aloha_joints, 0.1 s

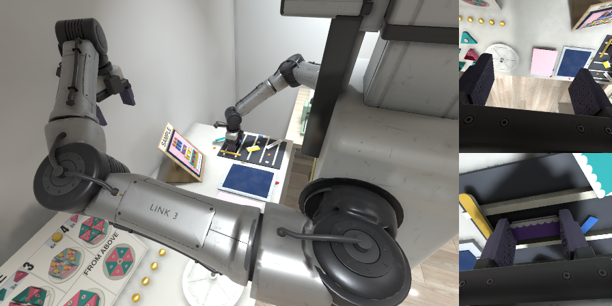R joints 69 60 -109 88 79 -53 30, 467 -429 21, 0 0 -100, 6 -100 0, 55. L joints 92 9 -63 66 80 -115 56, 606 35 465, 0 0 -100, 0 -100 0, 94. Torso joints 587. Base. Camera 111 383 763, 32 -67 -67, -92 -40 -4
[1.602, 0.151, -1.107, 1.158, 1.401, -2.011, 0.976, 1.00, 1.209, 1.047, -1.901, 1.532, 1.376, -0.929, 0.523, 0.58, 0.587, 0.000, 0.000, 0.000]

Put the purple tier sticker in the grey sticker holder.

[1.602, 0.151, -1.107, 1.158, 1.401, -2.011, 0.976, 1.00, 1.195, 1.038, -1.900, 1.512, 1.376, -0.916, 0.517, 0.48, 0.587, 0.000, 0.000, 0.000]
